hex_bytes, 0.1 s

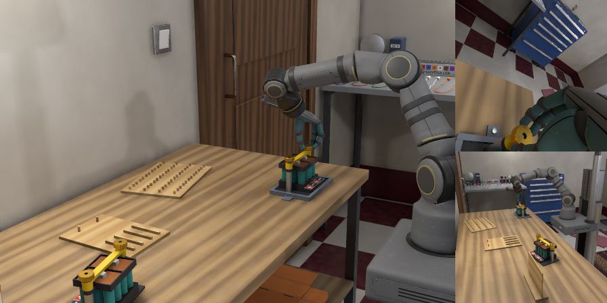R 210 469 1512, 0 100 0, 91 0 43, 20, tips 13 23 104, 20 56 105, 5 55 104. Base. Camera 573, -1 30 95, 100 3 0

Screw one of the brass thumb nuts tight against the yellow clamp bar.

80080080081E7FD62FBC8800800800800800800800800800800800800
